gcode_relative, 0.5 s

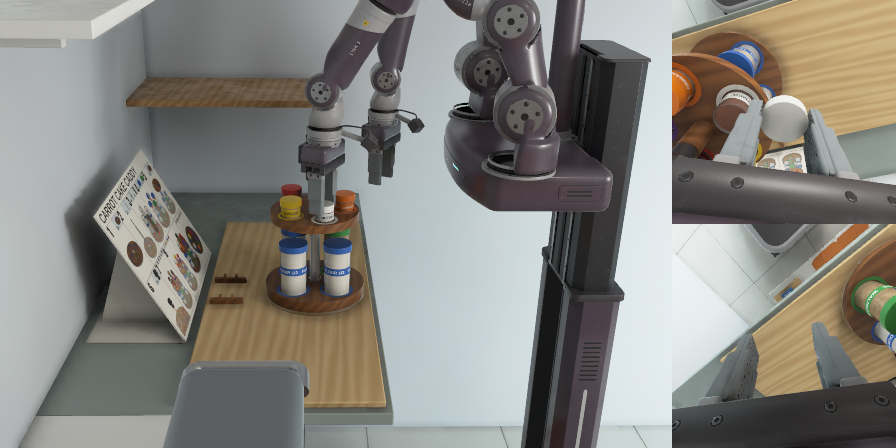R 273 -178 222, 1 1 -100, 49 87 1, 54. L 411 107 259, 2 1 -100, 44 90 2, 42. Base. Camera 436 1548 798, -3 -93 -37, -100 3 1

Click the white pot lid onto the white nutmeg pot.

T1 G91 G1 X-0.4 Y-0.7 Z0.0
T2 G91 G1 X-5.1 Y-49.9 Z6.1 A0.0 B0.1 C-4.7 S32.3
